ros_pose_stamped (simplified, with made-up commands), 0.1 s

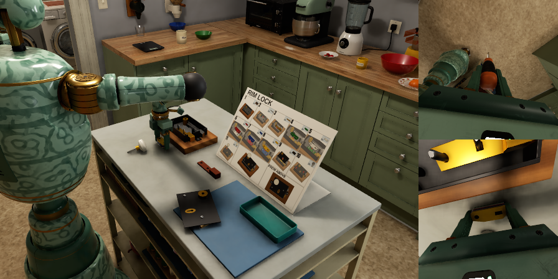R 396 -258 23, 0 2 -100, -51 -86 -1, 69. L 403 514 274, 0 -1 -100, 100 8 0, 28. Base. Camera -669 -955 797, 78 35 -52, 41 -91 0
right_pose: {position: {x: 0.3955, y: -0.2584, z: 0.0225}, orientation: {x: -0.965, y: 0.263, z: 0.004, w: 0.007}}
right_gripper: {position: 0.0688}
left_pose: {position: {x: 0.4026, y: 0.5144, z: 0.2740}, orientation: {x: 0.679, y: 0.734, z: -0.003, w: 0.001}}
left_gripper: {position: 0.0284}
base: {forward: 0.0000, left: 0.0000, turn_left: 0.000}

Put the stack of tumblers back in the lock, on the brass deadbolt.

right_pose: {position: {x: 0.4020, y: -0.2621, z: 0.0531}, orientation: {x: -0.965, y: 0.264, z: 0.003, w: 0.007}}
right_gripper: {position: 0.0588}
left_pose: {position: {x: 0.4019, y: 0.5144, z: 0.2746}, orientation: {x: 0.679, y: 0.734, z: -0.002, w: 0.001}}
left_gripper: {position: 0.0000}
